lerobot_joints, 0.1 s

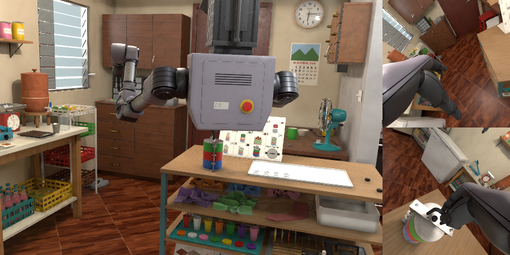R joints 62 -9 48 33 -99 -73, 668 -72 1007, 5 1 -100, 3 100 1, 4, tips 15 36 124, 21 55 125, 5 55 125, -12 43 56, -28 40 51. L joints 57 26 95 27 -115 3, 593 425 1214, 0 0 -100, -100 0 0, 96, tips 15 12 123, 26 -105 124, 5 -106 125, -16 -106 122, -40 -102 103. Torso joints 789. Base. Camera -1219 250 1357, 98 -10 -18, -9 -99 4
{"right_j1.pos": 62.0, "right_j2.pos": -9.2, "right_j3.pos": 47.9, "right_j4.pos": 32.8, "right_j5.pos": -99.0, "right_j6.pos": -72.6, "right_grip.pos": 4, "right_thumb_x.pos": 15.3, "right_thumb_y.pos": 36.4, "right_thumb_z.pos": 123.7, "right_index_x.pos": 21.2, "right_index_y.pos": 55.4, "right_index_z.pos": 125.3, "right_middle_x.pos": 5.0, "right_middle_y.pos": 54.9, "right_middle_z.pos": 125.2, "right_ring_x.pos": -11.8, "right_ring_y.pos": 43.0, "right_ring_z.pos": 55.5, "right_little_x.pos": -27.8, "right_little_y.pos": 40.2, "right_little_z.pos": 51.0, "left_j1.pos": 56.9, "left_j2.pos": 26.4, "left_j3.pos": 95.2, "left_j4.pos": 27.4, "left_j5.pos": -114.6, "left_j6.pos": 2.5, "left_grip.pos": 100, "left_thumb_x.pos": 15.0, "left_thumb_y.pos": 12.0, "left_thumb_z.pos": 123.1, "left_index_x.pos": 25.9, "left_index_y.pos": -105.4, "left_index_z.pos": 124.4, "left_middle_x.pos": 5.0, "left_middle_y.pos": -106.2, "left_middle_z.pos": 125.3, "left_ring_x.pos": -16.1, "left_ring_y.pos": -106.3, "left_ring_z.pos": 121.7, "left_little_x.pos": -39.7, "left_little_y.pos": -102.0, "left_little_z.pos": 103.2, "t1.pos": 788.7, "forward.pos": 0.0, "left.pos": 0.0, "turn_left.pos": 0.0}

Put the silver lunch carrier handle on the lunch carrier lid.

{"right_j1.pos": 63.0, "right_j2.pos": -9.2, "right_j3.pos": 46.9, "right_j4.pos": 32.8, "right_j5.pos": -99.4, "right_j6.pos": -72.8, "right_grip.pos": 0, "right_thumb_x.pos": 19.9, "right_thumb_y.pos": 66.5, "right_thumb_z.pos": 109.6, "right_index_x.pos": 20.2, "right_index_y.pos": 37.4, "right_index_z.pos": 117.3, "right_middle_x.pos": 5.0, "right_middle_y.pos": 39.8, "right_middle_z.pos": 117.2, "right_ring_x.pos": -11.7, "right_ring_y.pos": 43.0, "right_ring_z.pos": 55.5, "right_little_x.pos": -27.6, "right_little_y.pos": 40.3, "right_little_z.pos": 51.0, "left_j1.pos": 57.0, "left_j2.pos": 26.4, "left_j3.pos": 95.2, "left_j4.pos": 27.4, "left_j5.pos": -114.6, "left_j6.pos": 2.5, "left_grip.pos": 100, "left_thumb_x.pos": 15.0, "left_thumb_y.pos": 12.0, "left_thumb_z.pos": 123.1, "left_index_x.pos": 25.9, "left_index_y.pos": -105.4, "left_index_z.pos": 124.4, "left_middle_x.pos": 5.0, "left_middle_y.pos": -106.2, "left_middle_z.pos": 125.3, "left_ring_x.pos": -16.1, "left_ring_y.pos": -106.3, "left_ring_z.pos": 121.7, "left_little_x.pos": -39.7, "left_little_y.pos": -102.0, "left_little_z.pos": 103.2, "t1.pos": 788.6, "forward.pos": -0.1, "left.pos": -0.1, "turn_left.pos": 0.0}
